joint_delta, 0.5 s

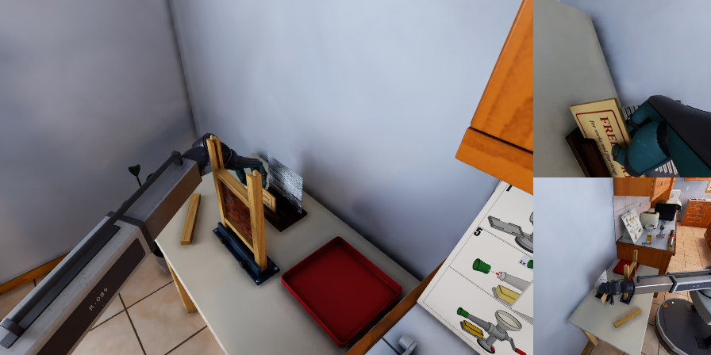R joints -17 92 206 -38 -66 17, 808 117 81, -3 -49 -87, 100 -4 -2, 1, tips 14 41 121, 20 58 122, 4 56 123, -13 56 119, -27 55 107. Torso joints 444. Base. Camera 229 -440 798, 57 50 -64, 64 -77 -4

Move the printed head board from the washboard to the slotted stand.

R500501499501499499503t500498500i500501500m500501500r500502500l500501500 B500500500
